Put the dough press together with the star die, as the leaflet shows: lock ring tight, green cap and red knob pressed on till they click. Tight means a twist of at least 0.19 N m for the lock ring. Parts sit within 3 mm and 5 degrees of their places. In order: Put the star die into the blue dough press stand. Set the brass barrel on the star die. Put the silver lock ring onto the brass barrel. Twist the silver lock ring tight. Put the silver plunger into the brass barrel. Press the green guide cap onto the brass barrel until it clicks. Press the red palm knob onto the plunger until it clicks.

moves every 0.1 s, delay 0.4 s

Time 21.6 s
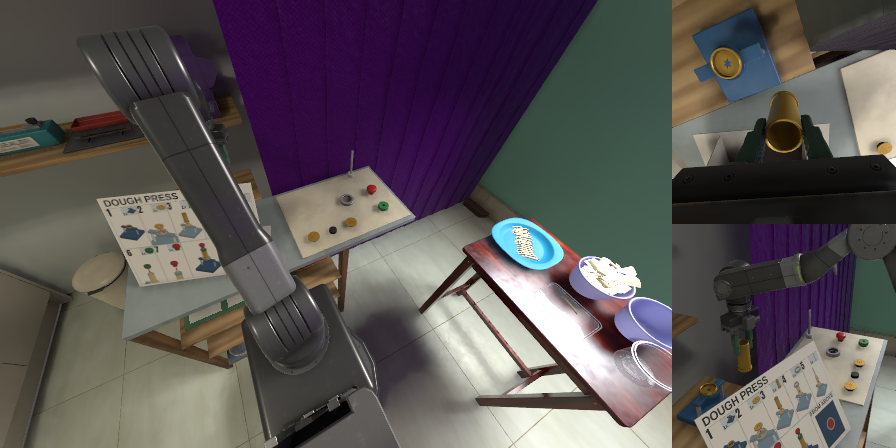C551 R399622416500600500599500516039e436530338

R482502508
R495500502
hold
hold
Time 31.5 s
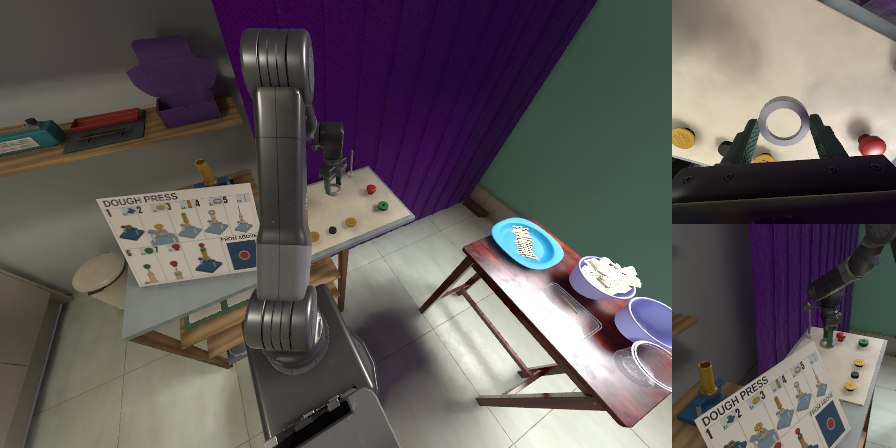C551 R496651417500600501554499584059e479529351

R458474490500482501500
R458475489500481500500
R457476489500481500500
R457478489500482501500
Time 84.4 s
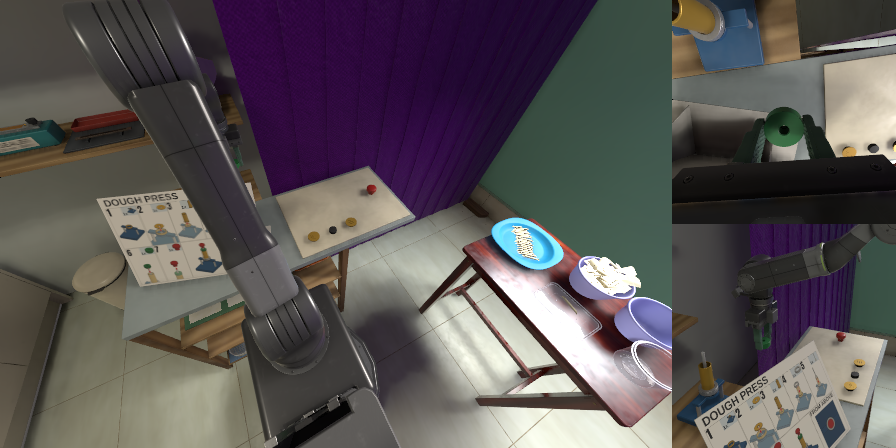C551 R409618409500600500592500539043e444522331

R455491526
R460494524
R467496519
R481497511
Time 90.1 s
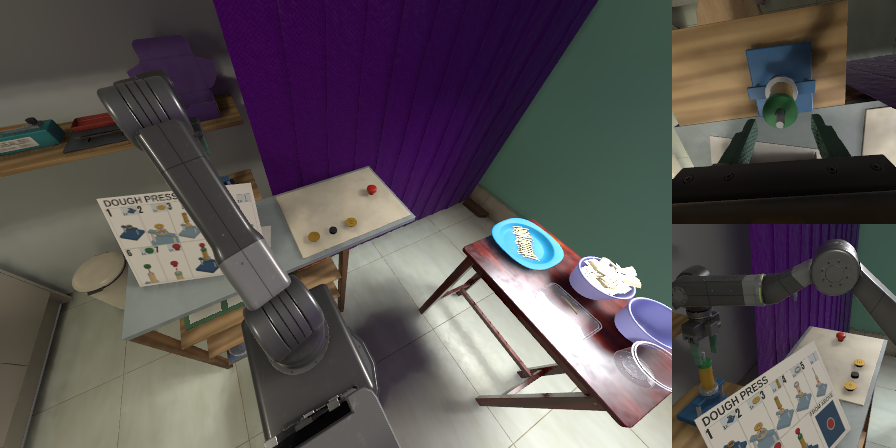C551 R379620423500600500592500539063e425542345

R550505480
R551508483
R552510486
R552512491
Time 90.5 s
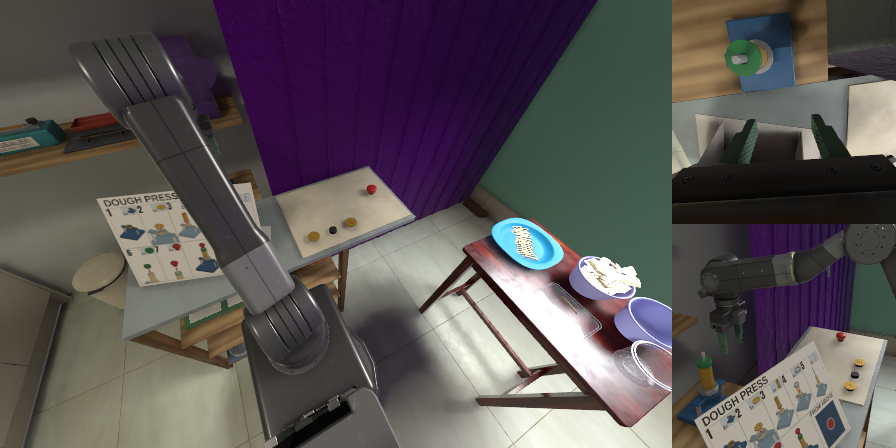C551 R397616413499600500592500539063e438527335

R551513496500500499503
R551514501
R551515505
R550516509
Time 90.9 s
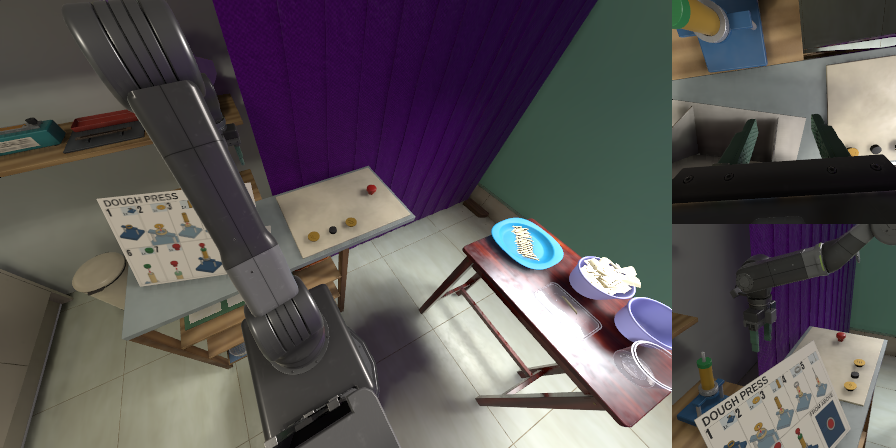C551 R416620407499600500592501539063e446521330

R550516511
R550516511
R550515511
R549515511501500500500
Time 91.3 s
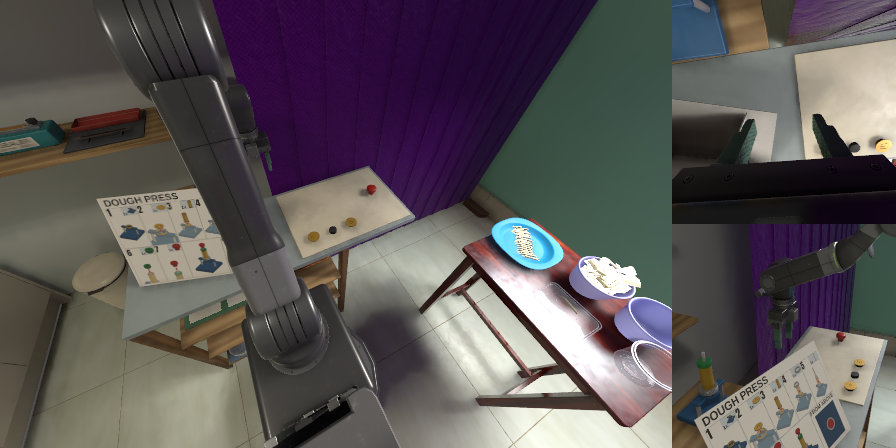C551 R441627409500600500592500539066e456519333

R549515511
R549515512
R549515512
R549515511
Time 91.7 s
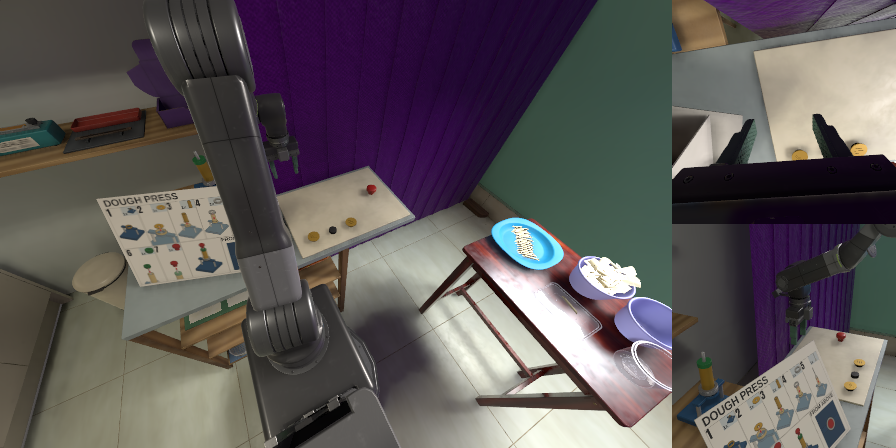C551 R462634415500600500592500539066e464521339

R550515511
R550514511
R549515510
R549514510
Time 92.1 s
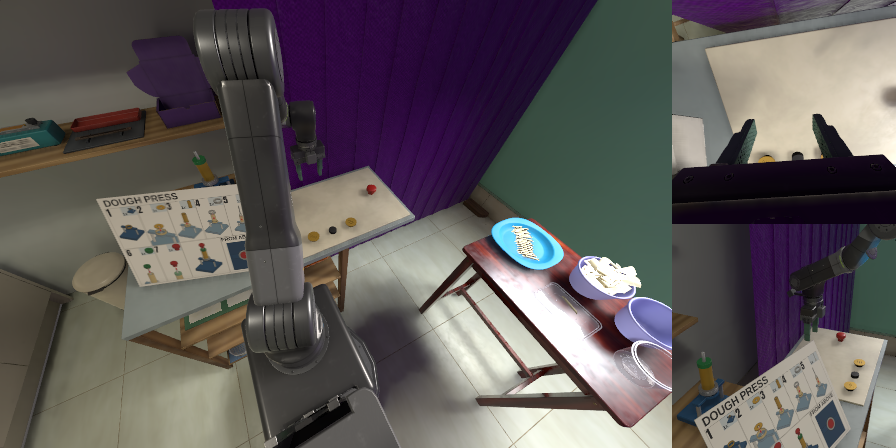C551 R483641420499600500592501539066e473526347

R549514510
R549514510
R549514510
R550514509
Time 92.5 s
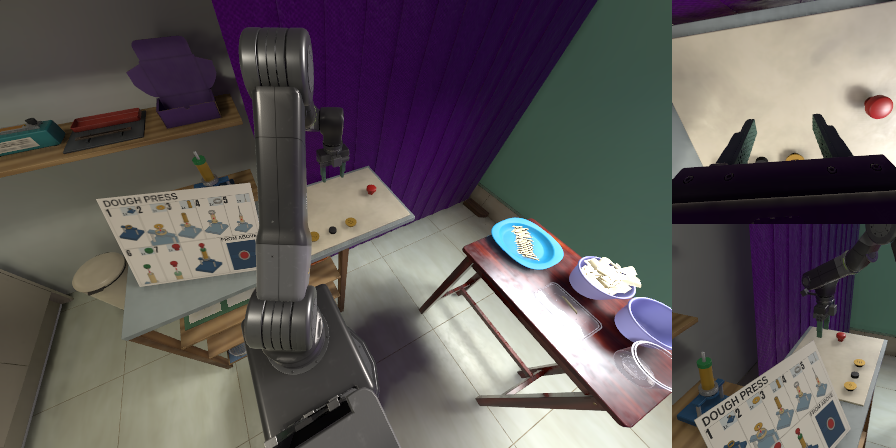C551 R505648425499600500592501539066e483532355

R549514509
R543512508
R534509506
R519505502
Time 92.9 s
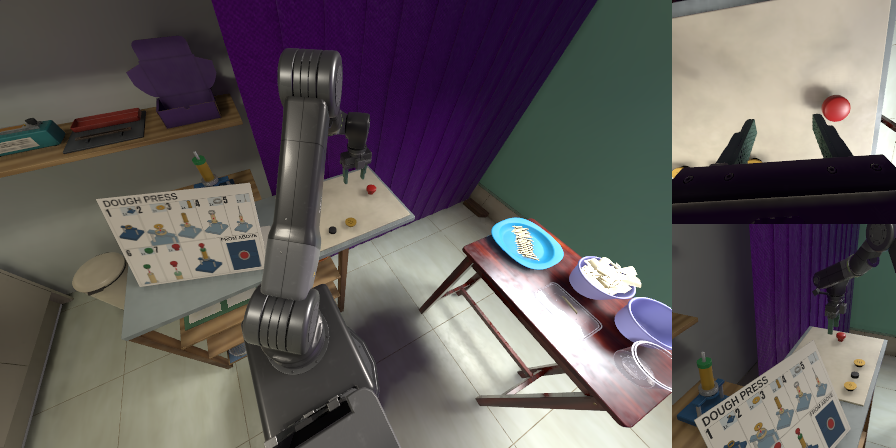C551 R526654430499600500592500539066e495541362

R507501500
hold
hold
hold
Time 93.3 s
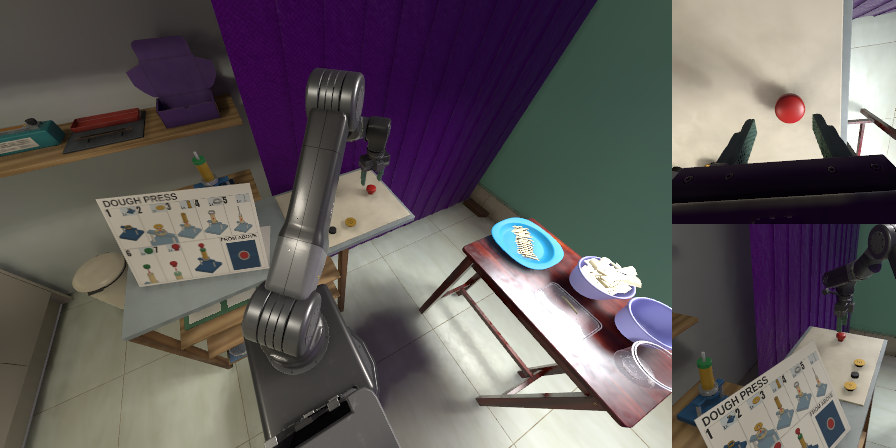C551 R541659433499600500592500539066e503548365

hold
R498498498
R497498498
hold
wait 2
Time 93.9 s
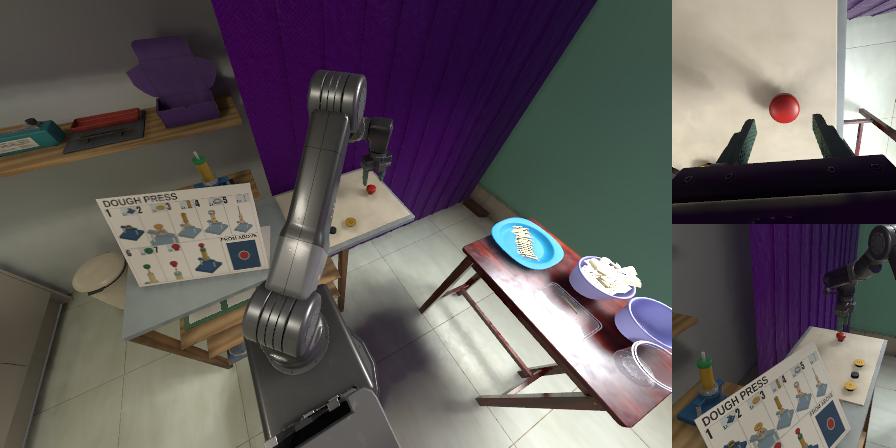C551 R541659433500600500592500539066e503548365

R500513500
R500526501
R501530501
R501524500
R500514499
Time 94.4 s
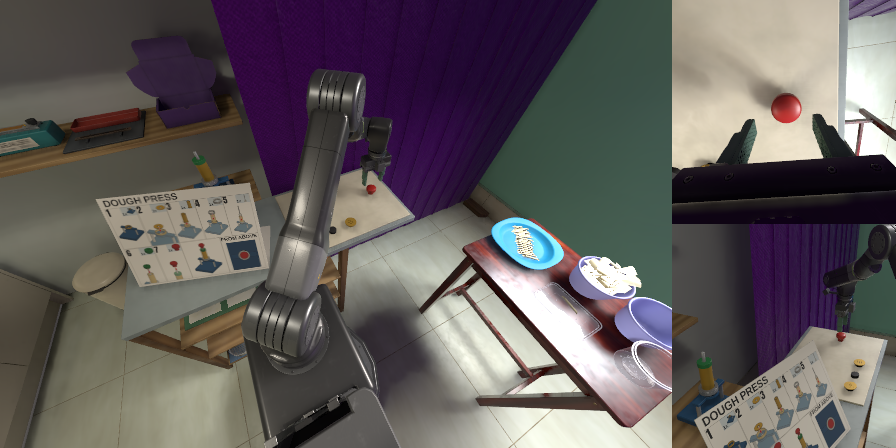C551 R541659433500600500592500539066e503549366

hold
R499499499
R500499499500500500460
R500499499500500500460
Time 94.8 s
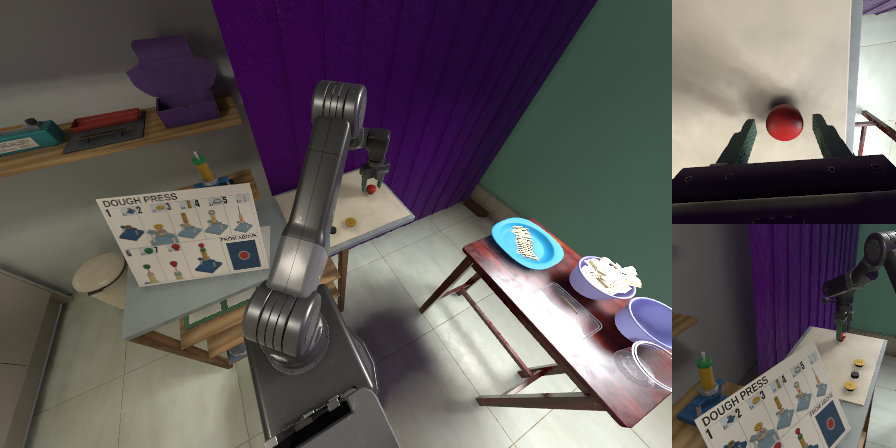C551 R541671434500600500592500539066e505555370

R500499499500500500460
hold
R499499499500500500460
R499499499500500500460
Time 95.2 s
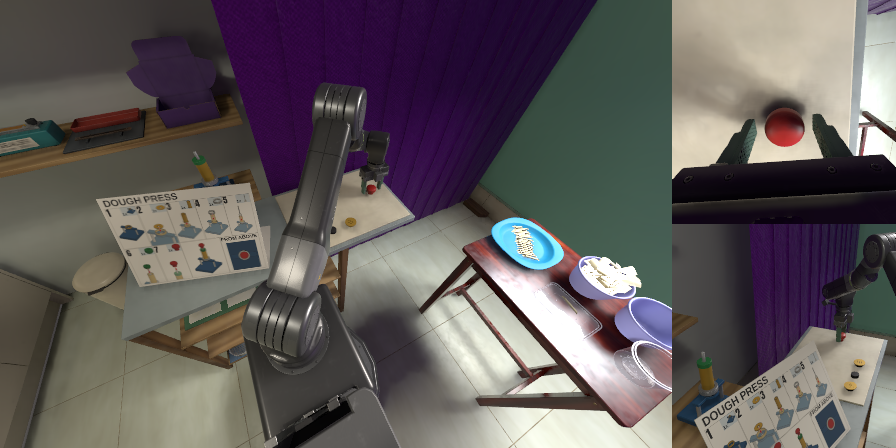C551 R541672434500600500592500539066e505556370

R499499499500500500490
R500499499500500500490
R500499499500500500490
hold
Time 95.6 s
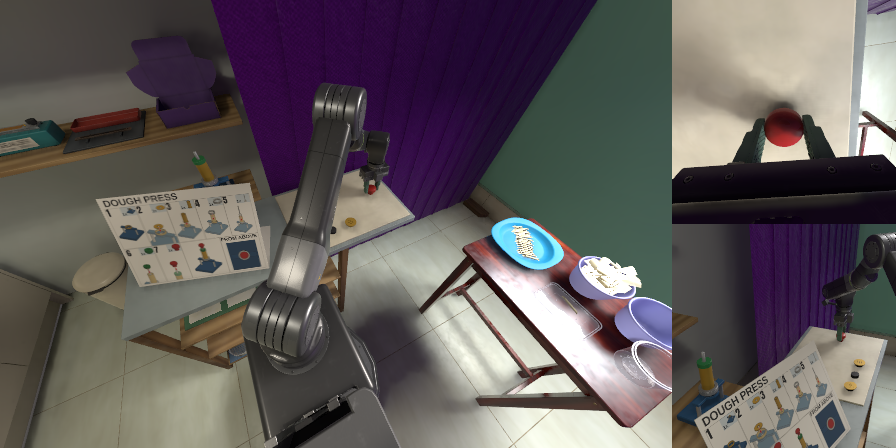C551 R541672434500600500592500539042e505556370

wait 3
R492484496
R482469494
R471462491
R463465489
R457468488
R455472487
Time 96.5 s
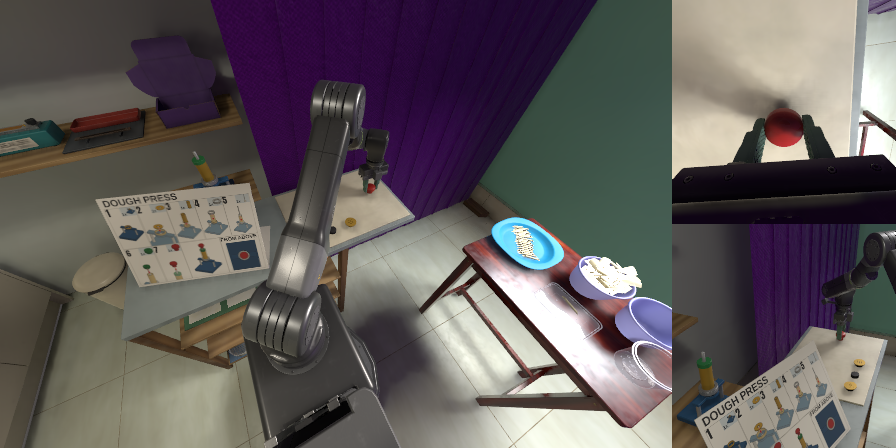C551 R537666433500600500592500539041e502551367

R454475487
R453477487
R451480486
R450483486
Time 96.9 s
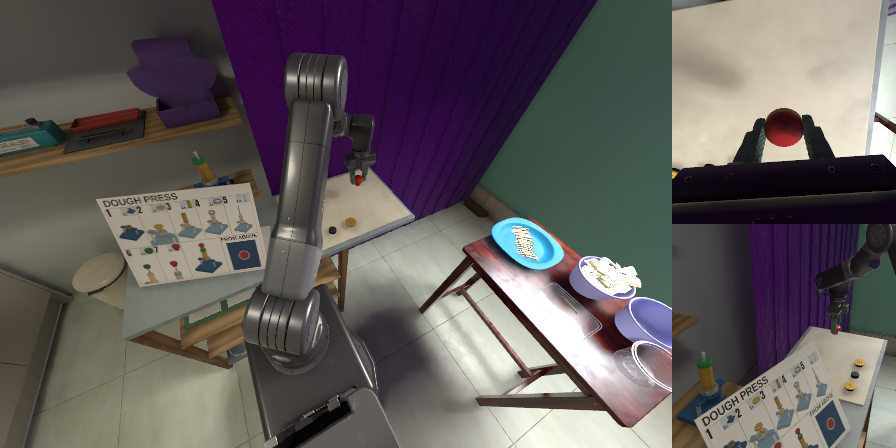C551 R520652428500600500592500539041e491538359

R450484486
R450484487
R450484486
R450484486
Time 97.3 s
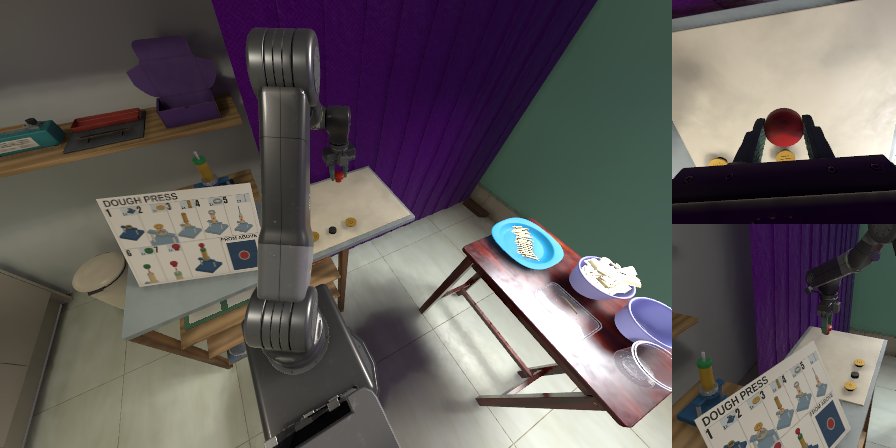C551 R502644423500600500592500539041e483531353

R450483486
R450483486
R450484486
R450484487
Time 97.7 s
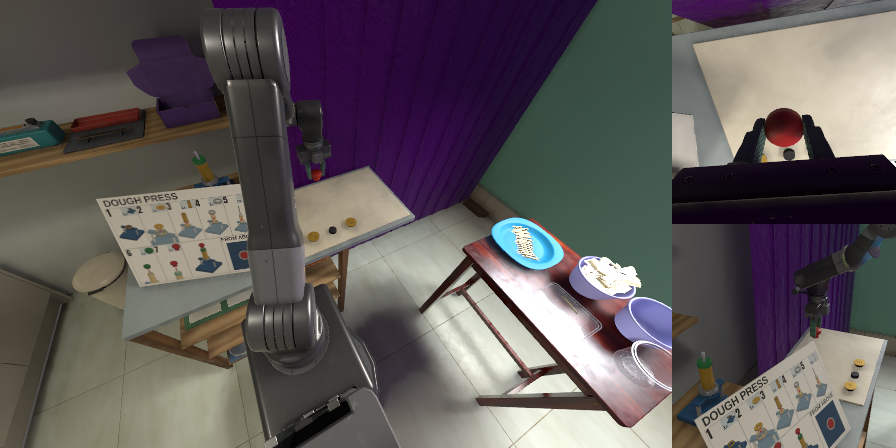C551 R478637417500600500592500539041e471523343

R450484487
R450484488
R450485489
R450485491
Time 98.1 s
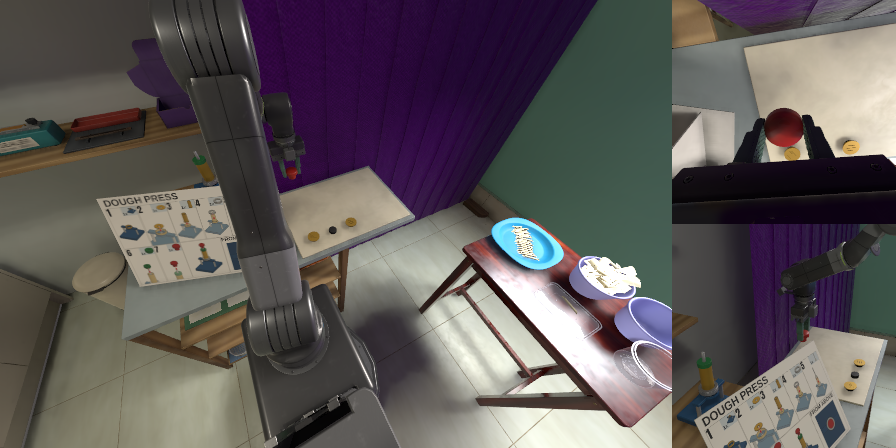C551 R457630412500600500592500539041e462519335

R450484494
R449484497
R449483501
R450484506
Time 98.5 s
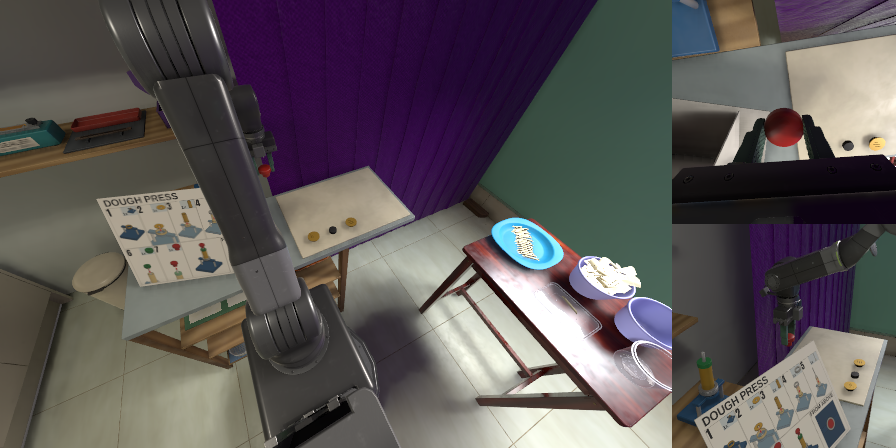C551 R435624407500600500592500539041e455518330

R452484512
R453485517
R454486521
R455488524
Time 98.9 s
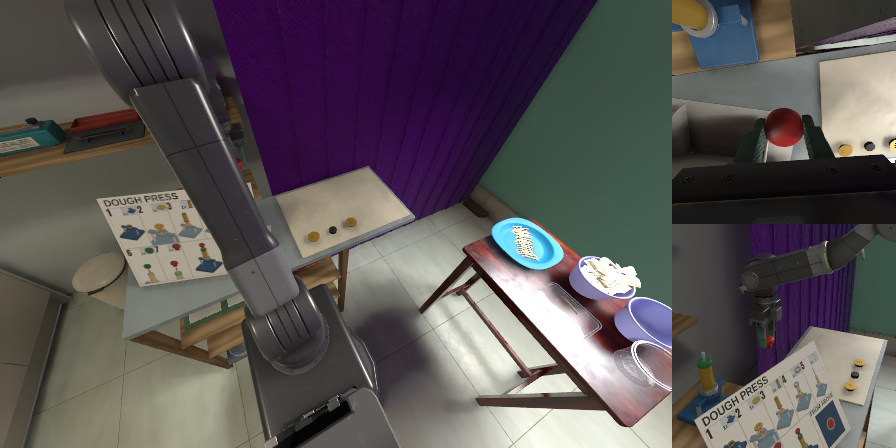C551 R416618408500600500592500539041e448520329

R455490525
R456492525
R461494522
R469496519
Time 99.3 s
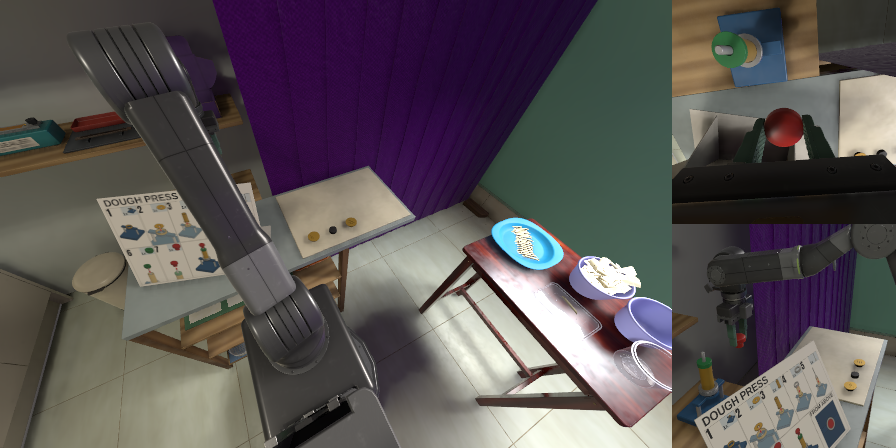C551 R393611417500600500592500539041e435530338

R482498510
R495499503
hold
hold
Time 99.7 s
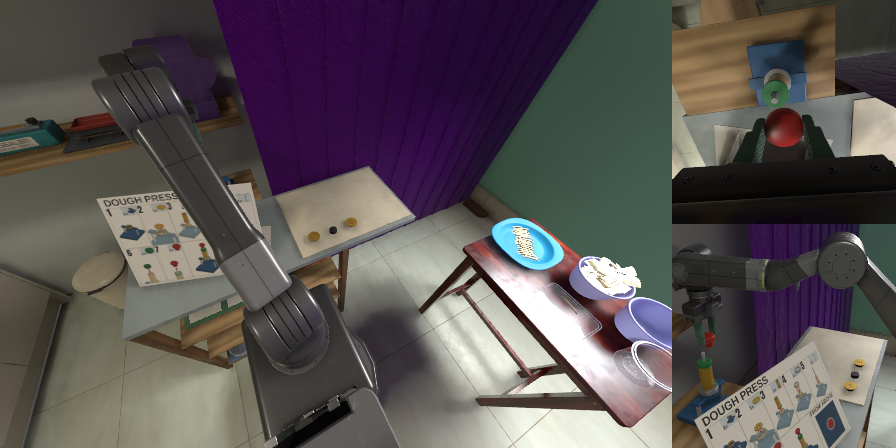C551 R375609427500600500592500539041e423546347

hold
hold
R502500499
R503500499
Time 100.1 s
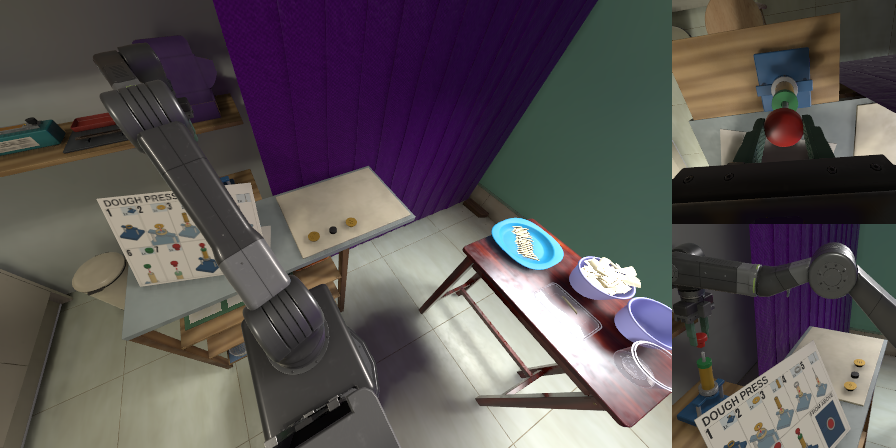C551 R374609428500600500592500539041e422548348

hold
R502499500
hold
hold
R501508499
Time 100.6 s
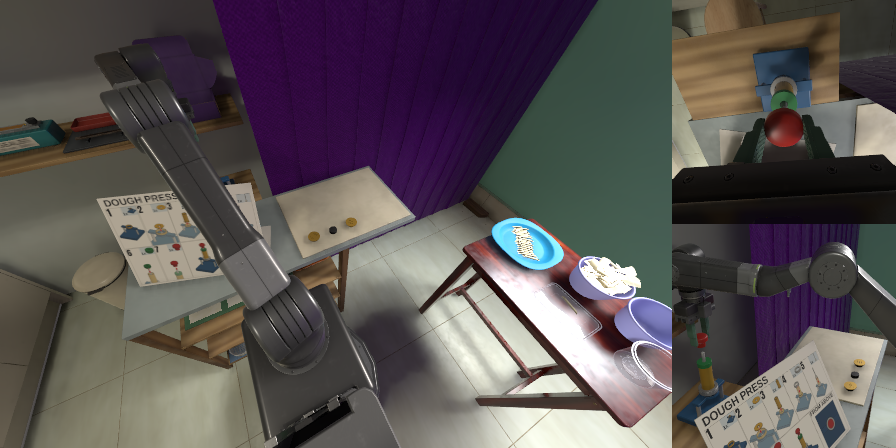C551 R374609428500600500592500539041e422547348

R501516499
R500516499
R501512499
R501510499
R501509499
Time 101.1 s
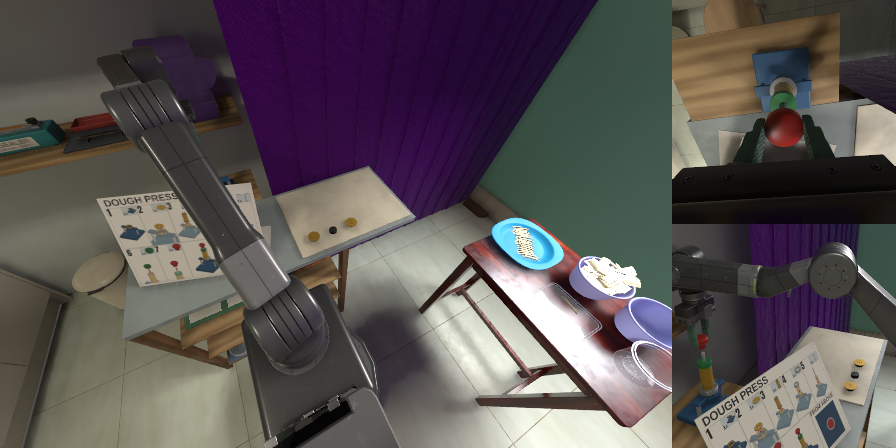C551 R374613428500600500592500539041e422548348

R501505499
hold
hold
R501504500
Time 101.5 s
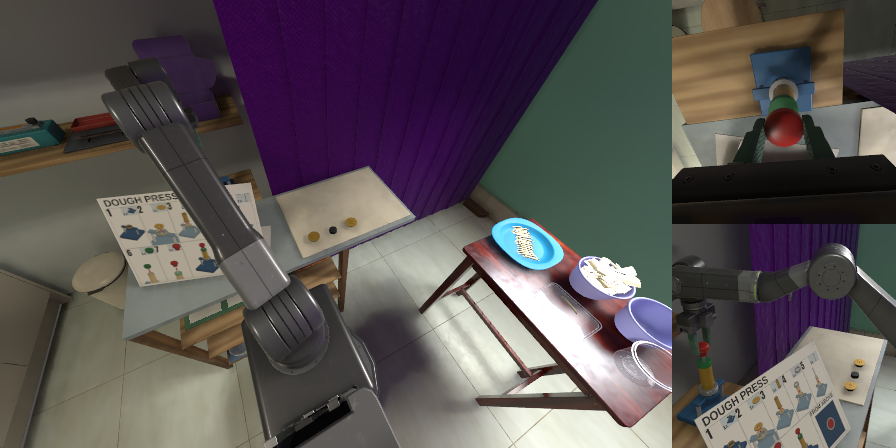C551 R374617428500600500592500539041e422548348

R501506500
R501510499
R501513499
R501513500
hold
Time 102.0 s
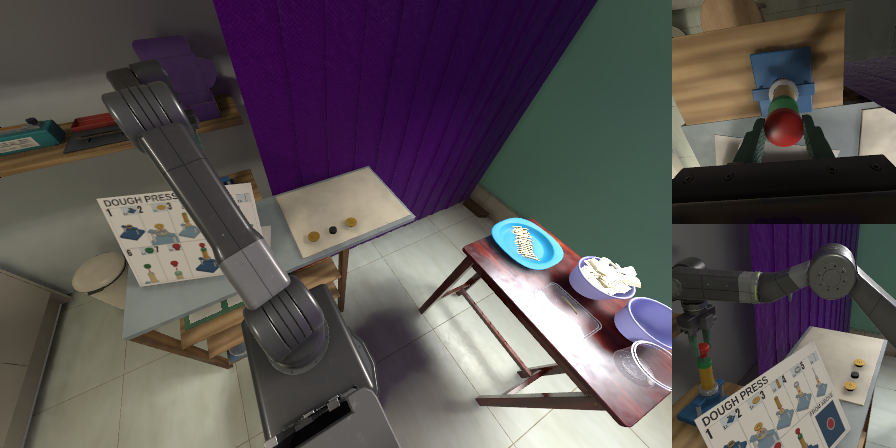C551 R374618428500600500592500539041e421548349

hold
R500506500
R500500500500500499525
R501499499
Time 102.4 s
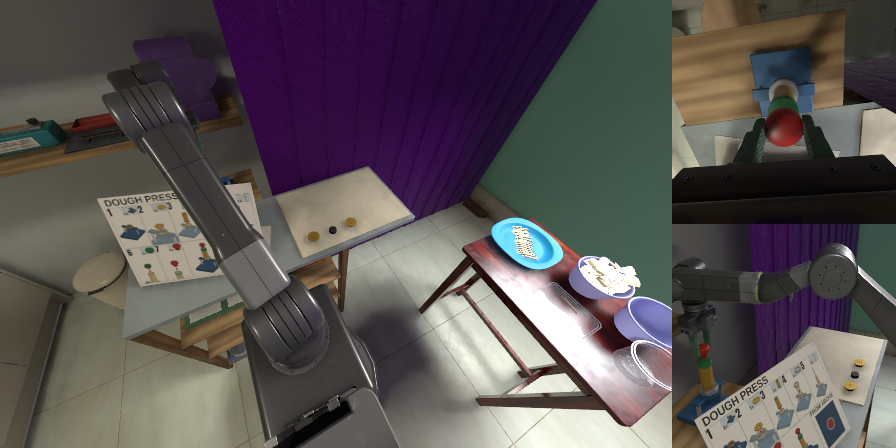C551 R374618428499600500592500539041e421549349

hold
R502499499
hold
hold
R501497499
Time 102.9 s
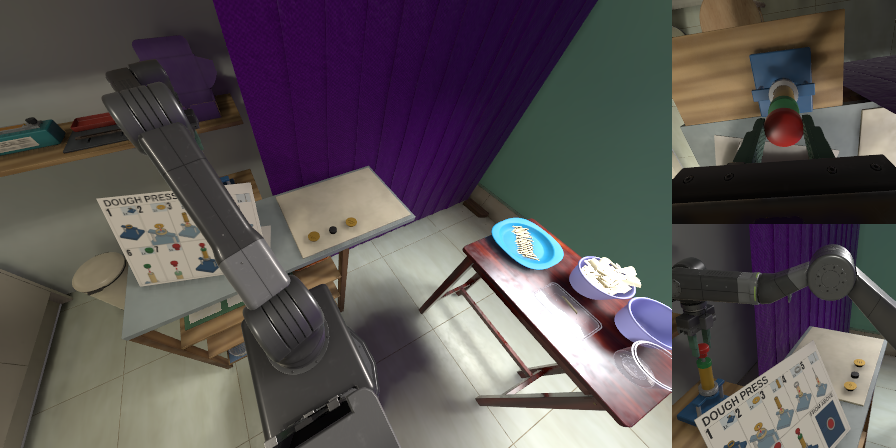C551 R374618428500600500592500539041e421549348

R501488499
R501476499
R503466495
R505461491
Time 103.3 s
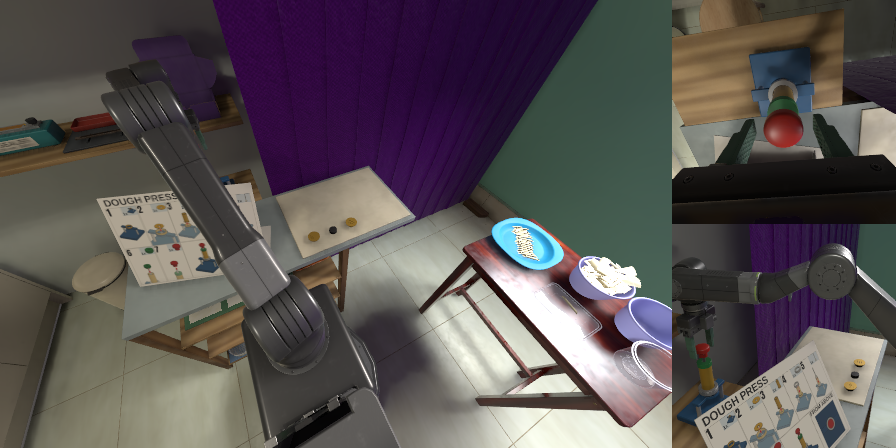C551 R374618428500600500592500539066e421548348

R509461484
R511467478
R510474479
R508482484
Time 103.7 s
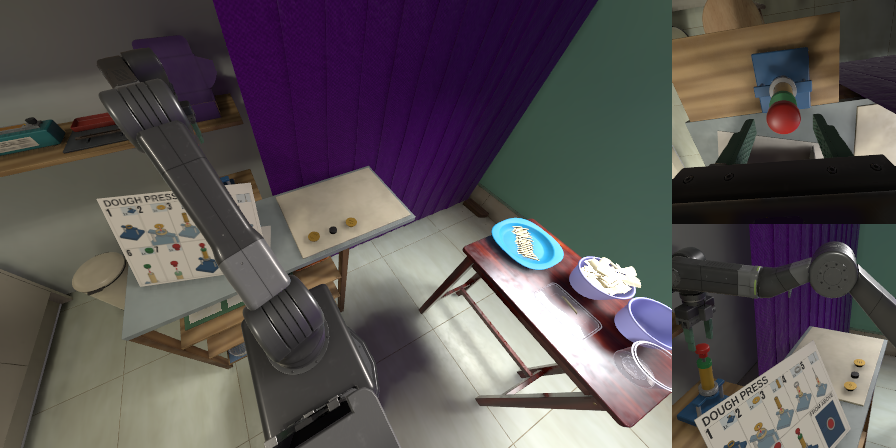C551 R375609427500600500592500539066e422546347

R505491492
hold
hold
hold
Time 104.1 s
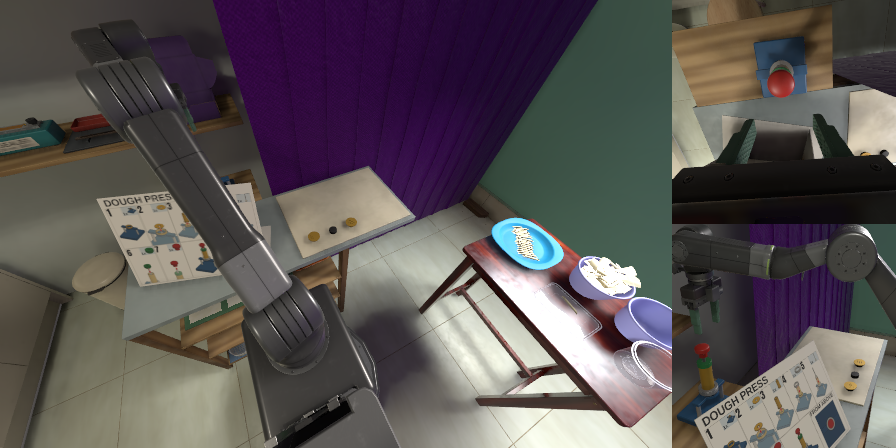C551 R378594419500600501592500539066e428535339

hold
hold
hold
hold
